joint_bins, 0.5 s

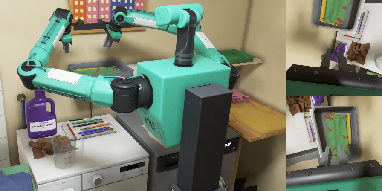R joints 111 12 -90 76 90 -78 -26, 702 54 521, 42 18 -89, 90 0 43, 19. L joints 93 45 -62 89 80 -94 -52, 705 281 525, 44 -17 -88, -89 1 -45, 19. Torso joints 792. Base. Camera -1000 793 991, 80 -47 -38, -48 -87 5

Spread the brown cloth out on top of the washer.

128 130 128 130 128 128 128 43 129 127 128 128 127 127 129 45 128 133 207 128
